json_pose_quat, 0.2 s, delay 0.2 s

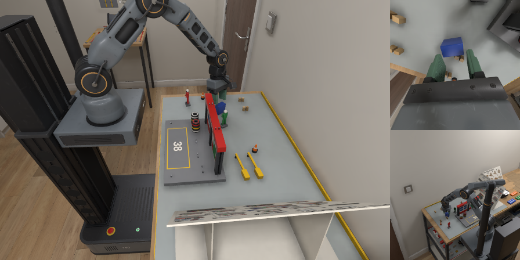R 530 134 82, 9 -14 -99, -76 -65 2, 46. Base. Camera 375 -661 609, 4 74 -67, 100 -5 1
{"arm": {"position": [0.530, 0.134, 0.082], "rotation": [0.045, 0.906, -0.415, 0.071], "gripper": 0.046}, "base": [0.000, 0.000, 0.000]}

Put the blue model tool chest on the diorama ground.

{"arm": {"position": [0.533, 0.136, 0.080], "rotation": [0.038, 0.898, -0.433, 0.076], "gripper": 0.062}}
